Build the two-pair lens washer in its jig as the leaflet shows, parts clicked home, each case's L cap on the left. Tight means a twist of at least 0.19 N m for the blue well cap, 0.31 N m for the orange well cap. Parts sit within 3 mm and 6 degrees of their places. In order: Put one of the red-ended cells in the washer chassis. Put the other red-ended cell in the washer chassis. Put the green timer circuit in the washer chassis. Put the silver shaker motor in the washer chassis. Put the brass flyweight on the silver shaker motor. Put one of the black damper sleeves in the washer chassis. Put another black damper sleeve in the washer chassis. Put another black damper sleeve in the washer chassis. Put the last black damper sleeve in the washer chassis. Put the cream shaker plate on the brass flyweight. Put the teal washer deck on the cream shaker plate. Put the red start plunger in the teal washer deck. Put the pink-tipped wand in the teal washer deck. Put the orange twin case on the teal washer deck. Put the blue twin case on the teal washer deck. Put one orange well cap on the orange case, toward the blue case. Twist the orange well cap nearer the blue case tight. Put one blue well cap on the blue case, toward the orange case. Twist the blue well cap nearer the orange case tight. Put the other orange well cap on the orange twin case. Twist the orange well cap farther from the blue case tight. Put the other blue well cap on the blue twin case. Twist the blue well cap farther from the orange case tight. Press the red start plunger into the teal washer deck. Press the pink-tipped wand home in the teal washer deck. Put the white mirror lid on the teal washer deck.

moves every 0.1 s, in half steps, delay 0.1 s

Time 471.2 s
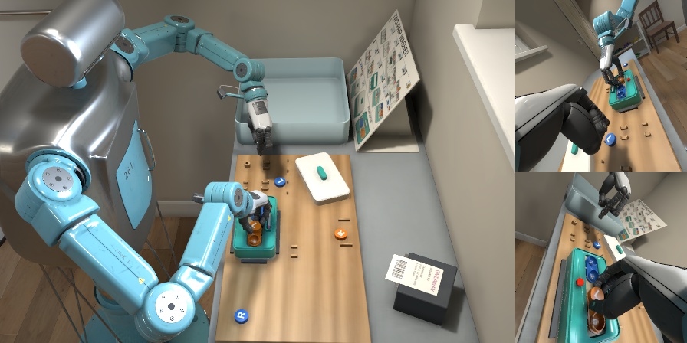C543 R488745466501600500567499574022t512528624i524564625m505566624e450706379 L493732522499597475462522590000t521456580i517452625m506457574e434684603

R507506496498534501500
Rt514539482i497484494
hold
Rt516539482i497484494
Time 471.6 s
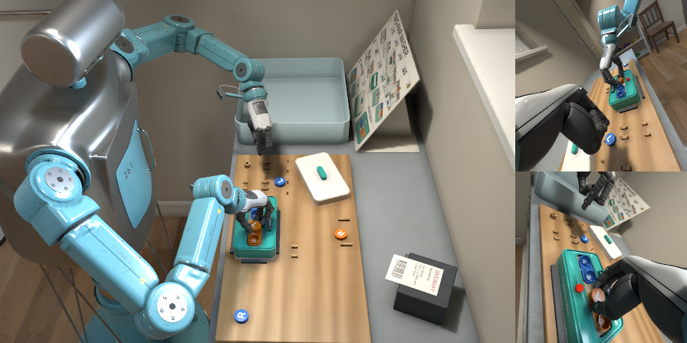C543 R488744467501600500579499561021t507528623i524562624m506567624e450708381 L493732522499597475462522590000t521456580i517452625m506457574e434684603

hold
Rt517540481
hold
hold
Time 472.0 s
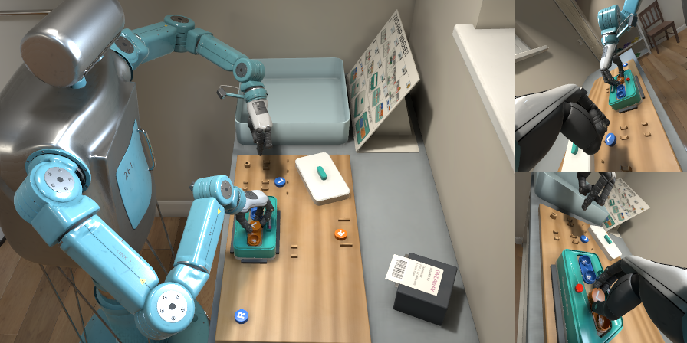C543 R488744466501600500579499561021t508528623i524563624m506567624e450708381 L493732522499597475462522590000t521456580i517452625m506457574e434684603

Rt518540481i497483494
R507508496499498503500
R506508494499482503500
R506506494498468501500t518541480i497483493m499481491
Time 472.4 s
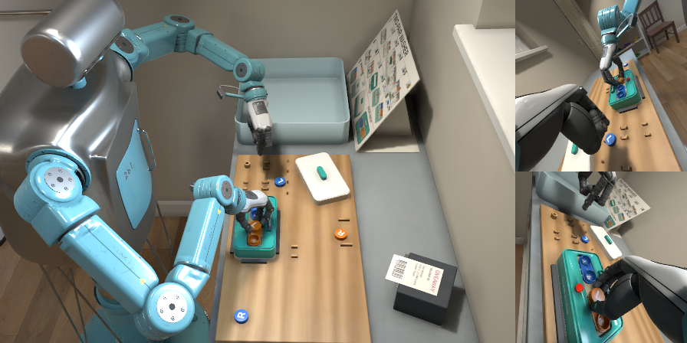C543 R488745466501600501577499564022t510528624i524563625m506566624e450707380 L493732521499597475462522590000t521456580i517452625m506457574e434684603

R507506496498460501500
R505504497498466501500t509527491i497488496m500489496
R503504498498482501500t498505499i499497500m500499500
R503502501t494499500i500499500m500502501
